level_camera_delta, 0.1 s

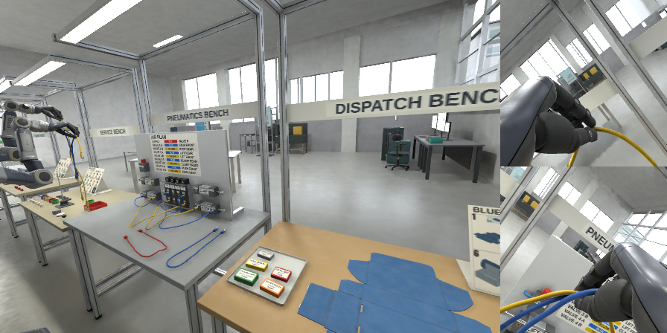R -1100 4 1318, 35 74 57, 39 -67 63, 0, tips 11 42 124, 18 54 126, 4 57 124, -13 50 122, -28 51 109. L -1365 -125 1539, 36 74 57, -40 67 -63, 0, tips 17 -40 126, 22 -55 127, 4 -54 123, -13 -49 122, -27 -51 109. Base. Camera 1416, -1 19 98, 100 6 0

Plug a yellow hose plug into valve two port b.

R500500500500500500501t507527488i502484493m500494497r500498499 L500500500t502469486i498517493m500503499 B501504500
